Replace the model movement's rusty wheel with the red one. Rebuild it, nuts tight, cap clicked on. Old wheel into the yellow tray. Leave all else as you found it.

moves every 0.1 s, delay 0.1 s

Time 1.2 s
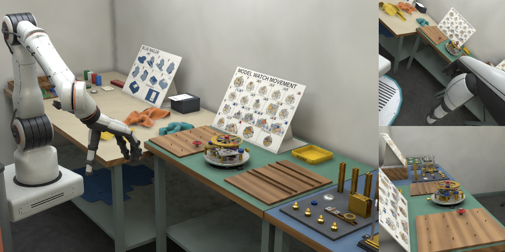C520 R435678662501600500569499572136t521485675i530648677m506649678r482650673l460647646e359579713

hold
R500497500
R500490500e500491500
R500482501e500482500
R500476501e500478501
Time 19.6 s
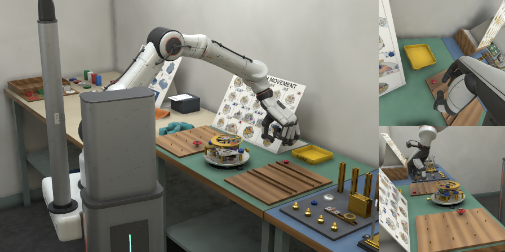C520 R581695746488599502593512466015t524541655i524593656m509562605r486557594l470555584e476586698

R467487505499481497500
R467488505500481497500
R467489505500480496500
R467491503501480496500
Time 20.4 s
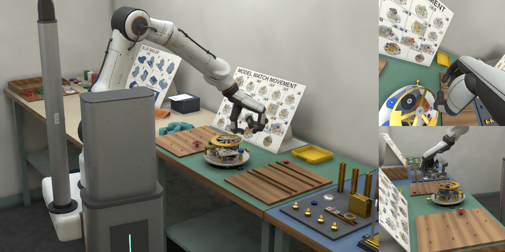C520 R553686750502600499597498526015t524541655i524593657m509562605r486557594l470555584e450569683

R467493504503481498500
R470494504502482498500
R475496503502485499500
R479498502503487499500
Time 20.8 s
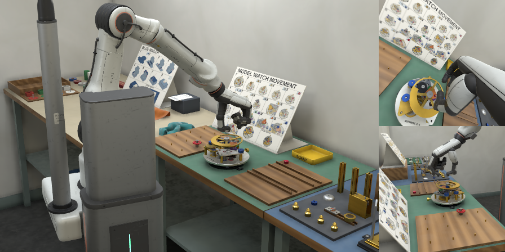C520 R541684752507600502586493551015t524541655i524593657m509562605r486557594l470555584e441566676

R486505502502491500500
R493513501501496500500
R497512501
hold
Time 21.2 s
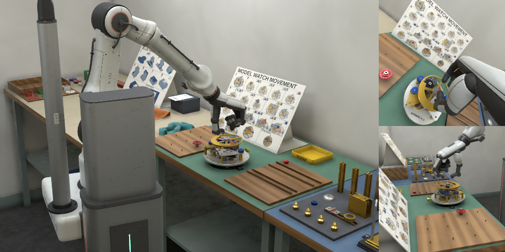C520 R537687752508600505581491558015t524541655i524593657m509562605r486557594l470555584e440566675

hold
hold
hold
R499500500
R499500500500501500500
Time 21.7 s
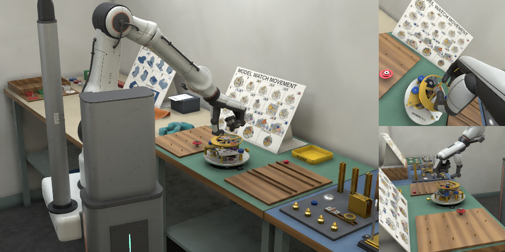C520 R537687752507600505581491558015t524541655i524593657m509562605r486557594l470555584e441566675

R498501500500504501500
R499502500500506501500
R499503500500507500500
R499502500500507500500
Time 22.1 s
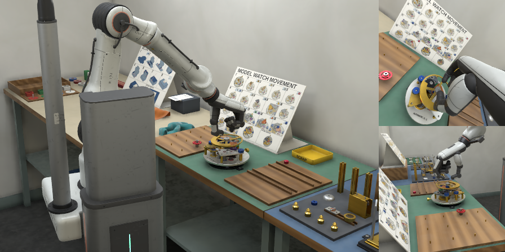C520 R537688752506600505585492553015t524541655i524593657m509562605r486557594l470555584e441566676

R499502500500508500500
R500502500500508500500
R500503500500508500500
R500504500500507500500
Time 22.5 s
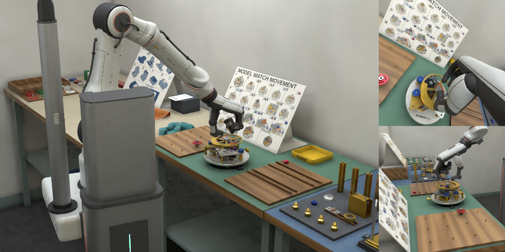C520 R537689752507600504590492542015t524541655i524593657m509562605r486557594l470555584e441567677

R500508500500504500500
R499511500500502500500
hold
hold
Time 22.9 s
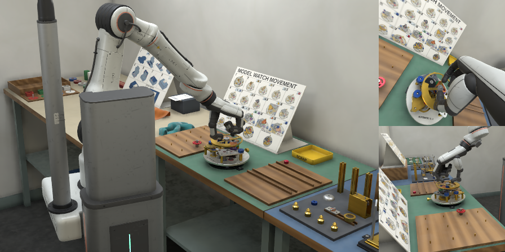C520 R537693752506600504593493537015t524541655i524593657m509562605r486557594l470555584e443567679

hold
hold
Rt500503500i500496500
Rt501504500i501495500
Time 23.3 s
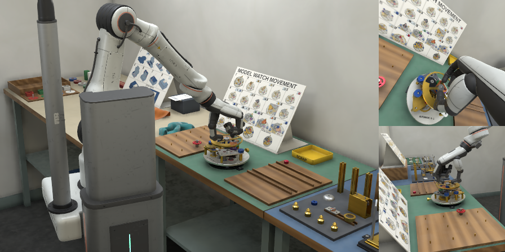C520 R537693752507600504593492537015t524541655i524592657m509562605r486557594l470555584e443567679

Ri501495500
Rt500503500i501495500
Ri501495500
Rt499503500i500495500
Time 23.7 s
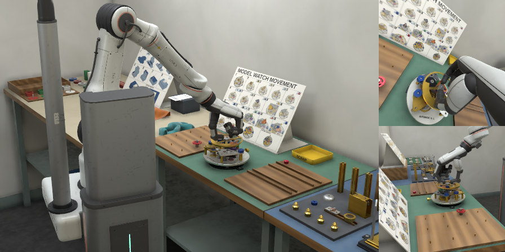C520 R537693752507600504593492537007t524545655i526586657m509562605r486557594l470555584e443567679

Rt500503500i500495500
Rt500504500i499500500
Rt500504499i500500499
Rt500500499i500497499
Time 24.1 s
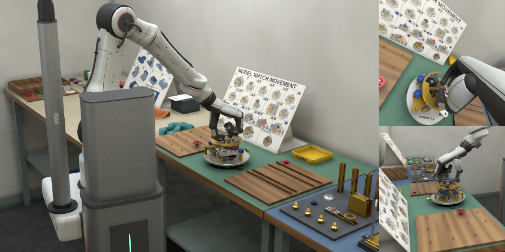C520 R537693752507600504593492537004t524548655i525584657m509562605r486557594l470555584e443567679

Rt501503497i501493497m500500497r500501498l500500498
R500500500t501506497i502490496m500499495r500500496l501500496
Rt501508496i502489495r500500496
R500499500499500502500t501509496m500500495r500500496l501501496
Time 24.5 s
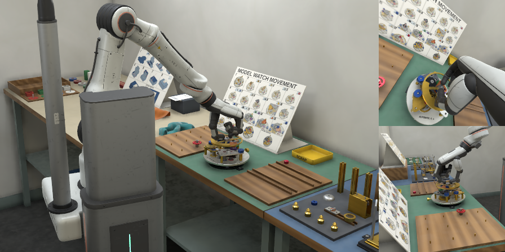C520 R537693752507600504593492537004t524547654i525583657m509561601r486557590l470555581e443567679

R500498500498500504500m500500495r500500496l501501496
R500497500498500505500r500500496
R500496501498500504500m500500496r500501496l500501497
R499495501499500502500m500500496r500501496l500501497
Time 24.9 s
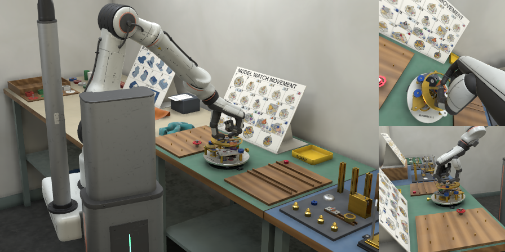C520 R537693752500600501593500537004t525547655i525583657m509561596r486557586l470557577e444568680

R499493500
R499486500m500500496r499501496l500501497
R499477499
R501468498500501500500m500501497r499502498l500501498
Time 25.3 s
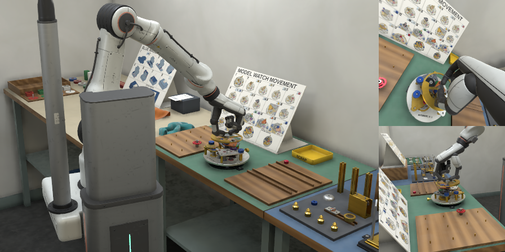C520 R537687752500600501593500537004t525547655i525583657m509562591r486558581l469558573e442567678

R506468493500504500500
R519481482500510500500m500502499r500502499l500501499
R530498471500516501500
R535510465500519501500
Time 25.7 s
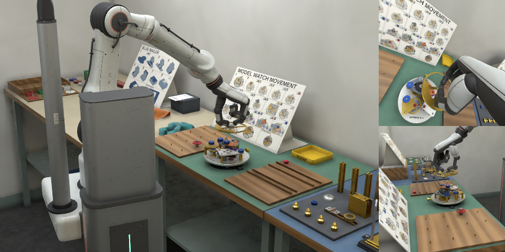C520 R544679745499600501597501523005t525547655i525583657m509564589r486560580l469559572e441566676

R537513464499520499500
R536516464499520499500
R536516465499519499500
R536517464499520499500
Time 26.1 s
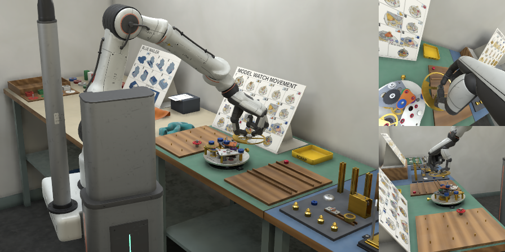C520 R560686730499600502600502494005t525547655i525583657m509564589r486560580l469559572e450569680

R537516465499520499500
R536516465499520499500
R536516464498520498500
R536516464498519498500
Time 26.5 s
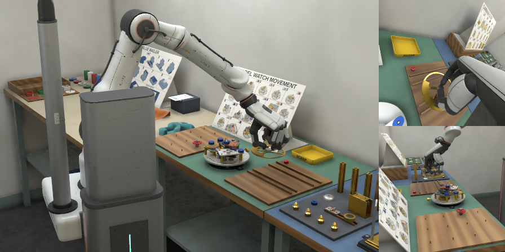C520 R576693714499600502594502465005t525547655i525583657m509564589r486560580l469559572e463574683

R535517466499519498500
R531521469499517499500
R524524476499513499500
R512527487499508498500
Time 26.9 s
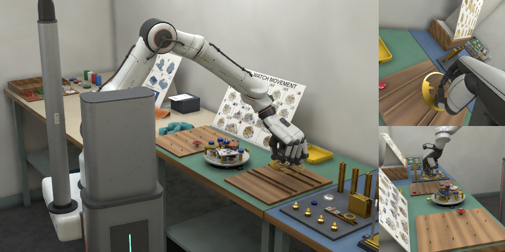C520 R589702701499600502583502444005t525547655i525583657m509564589r486560580l469559572e477582684

R503526496
R499519500
R499512501
hold
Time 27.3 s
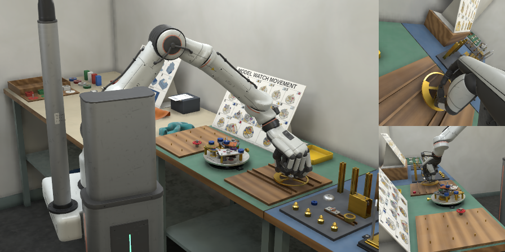C520 R590711700500600501581500441005t525547655i525583657m509564589r486560580l469559572e481585686

R499501500
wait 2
Rt500506498i501493497r500501499
Rt500501499i500498499r500500499
Rt500499500i500501500r500499500
Rt500498500i500502500r500500501
Rt500497500i500503500
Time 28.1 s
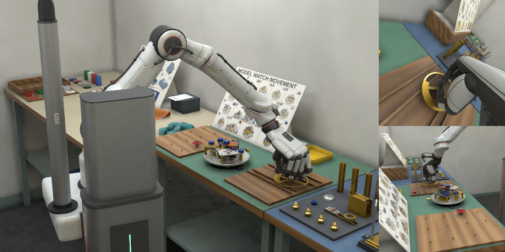C520 R590711700501600501581500441006t525546655i525583657m509564589r486560580l469559572e482586686

Rt500496500i499506500m500499503r500499502l500499502
Rt500495500i499507500m500499508r500498506l501498505
Rt500498500i499505499m500499508r500499505l502496506
Rm499500509r500498510l501498507
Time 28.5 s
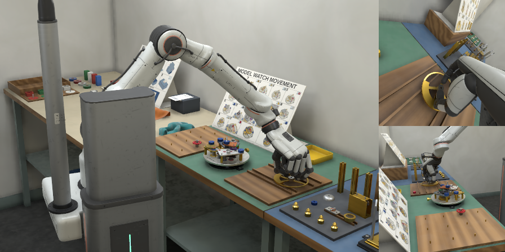C520 R590711700500600501581500441014t525541655i524591657m509563596r486558585l469557577e482586686

Rm499500508
Rm500499507r500499506l500500505
Rm500500503
R499496500m500500502r500500502
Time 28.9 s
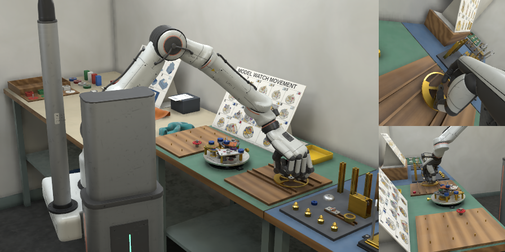C520 R590711700500600501581500441013t525542655i524592656m509562604r486557593l470556583e482586686

R499488500l501500502
R496479503500502500500
R489471510500507500500
R480469519500514500500
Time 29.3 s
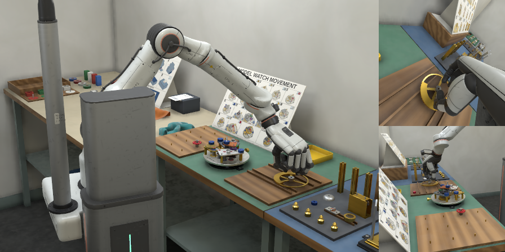C520 R589703702501600501578500438013t525542655i524592656m509562605r486557594l470556585e478583686

R470478528499522501500
R462487535499528501500
R459491539499530501500
R459491539500530501500
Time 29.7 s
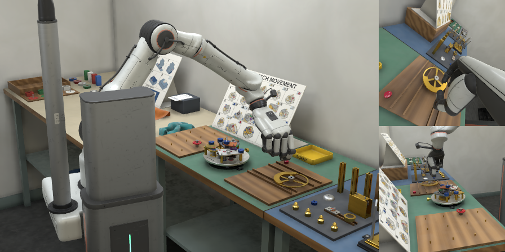C520 R574696716502600501549500413013t525542655i524592657m509562605r486557594l470556585e474583694

R459492539500530502500
R459492539500530502500
R459492539500530502500
R459491538500530502500
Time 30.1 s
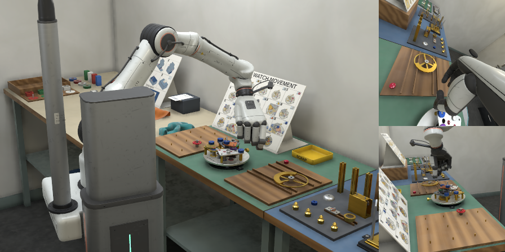C520 R556692733502600500505500400013t525542655i524592657m509562605r486557594l470556585e474588705

R459492537500530502500
R459492537501530502500
R462494534501527502500
R469498528501522502500
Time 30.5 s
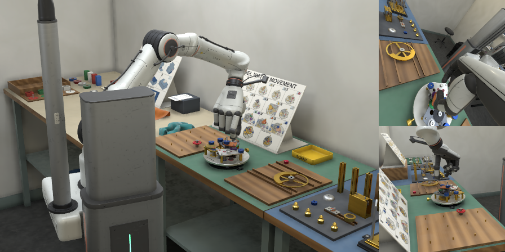C520 R540688749502600499462500407013t525542655i524592657m509562605r486557594l470556585e475595713

R481508517501514501500
R492513506501506501500
R497509501
hold
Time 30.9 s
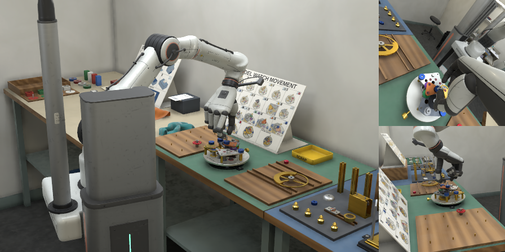C520 R535692754501600499450500413013t525542655i524592657m509562605r486557594l470556585e476598715

hold
hold
hold
R500505499
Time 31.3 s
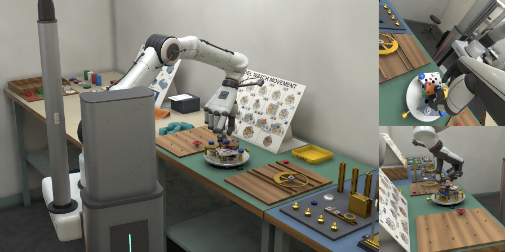C520 R535692754500600500450500413013t525542655i524592656m509562605r486557594l470556585e476598715

R500511500
R499514500
R499512500
R499506499
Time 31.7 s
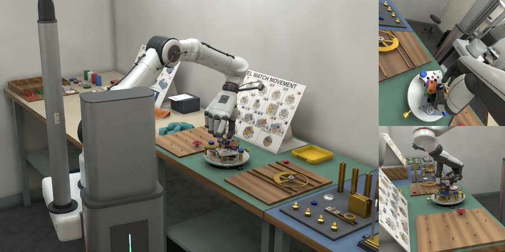C520 R535697754500600500450500413013t525542655i524592656m509562605r486557594l470556585e478600716

hold
hold
hold
Rt500503500i501497500
Rt500505500i501495500
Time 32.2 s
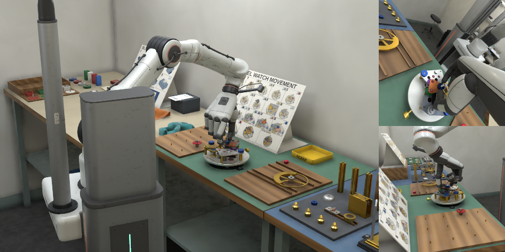C520 R535698754500600500450500413013t525542655i525591657m509562605r486557594l470556585e478599716

hold
Ri500495500
Rt500502500i499500500
hold
Rt501507496i502489495m500500498r500501498l500500498
Rt502518490i504479488m500499495r500500496l500500496
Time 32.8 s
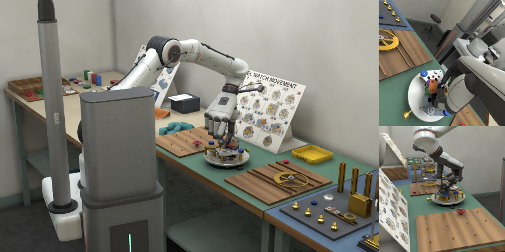C520 R535698754500600500450500413006t525547655i525588657m509562605r486557594l470556585e478599716

R499500499500499500500t503526485i506472483r500500496l501500496
R500500500500495500500m500500495r499500496l501501496
R500499499500491500500t503527486i506472484m500500495r499500496l501501496
R500499499500486500500r500500496
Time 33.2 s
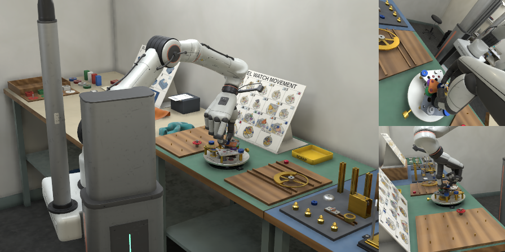C520 R535698754500600500454500411003t526549654i525586656m509561599r486557589l470556580e476598716

R500500499500482500500m500500496r500501496l500501497
R501500498500480500500i506472483m500500496r500501496l500501497
R501500498500480500500
R502500498500480500500t499526485m500501496r500501496l500501497
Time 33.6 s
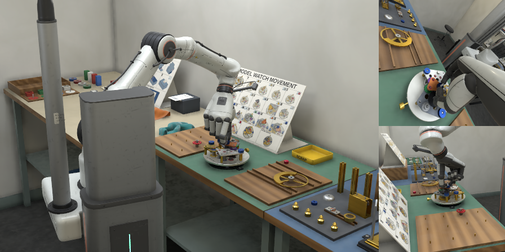C520 R534698754500600500478500402003t529549654i525585657m509561593r486558584l470558576e472594716

R502500498500480500500
R502500499500480500500
R502500499500481500500t499526485i506472482m500502498r499502498l500501499
R501501499500484500500
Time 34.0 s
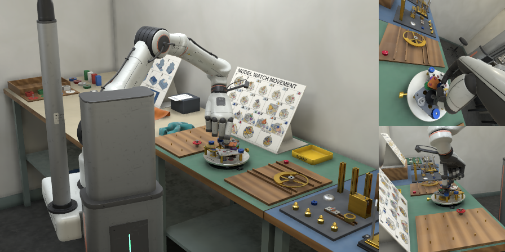C520 R534698753500600500507500400003t526549654i525586657m509562590r486558581l469559573e467589713

R500501499500488500500
Rr500502499
hold
hold
